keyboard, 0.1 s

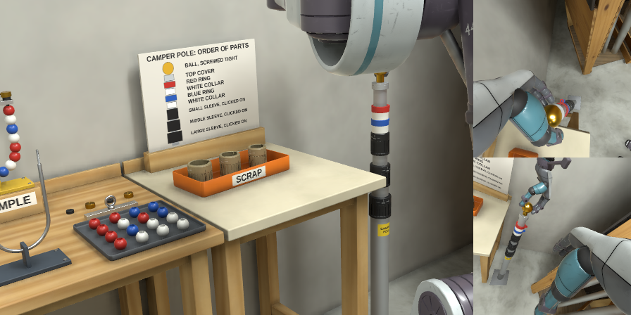R 626 202 1493, 0 100 0, -18 0 98, 119, tips 21 -14 152, 30 130 154, 6 130 155. L 402 261 1714, -15 86 -48, -28 -50 -82, 61, tips 21 -17 153, 29 -98 154, 6 -98 155. Camera 1367, -2 29 96, 100 7 0

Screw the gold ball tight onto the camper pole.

L> q11
